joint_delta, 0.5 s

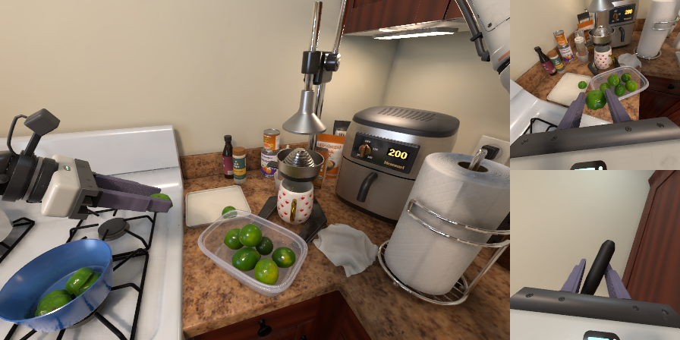R joints 109 14 -38 37 -126 29 -14, 778 -197 1609, 91 27 31, 22 -96 18, 44. L joints 86 76 -72 118 -76 49 -9, 507 195 1123, 52 -62 -58, -76 -65 1, 49. Torso joints 381. Base. Head 0 29. Camera 161 0 1377, 88 0 -48, 0 -100 0

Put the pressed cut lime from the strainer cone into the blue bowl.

R500500500499499500501500 L470711521545619553364498 B500500500
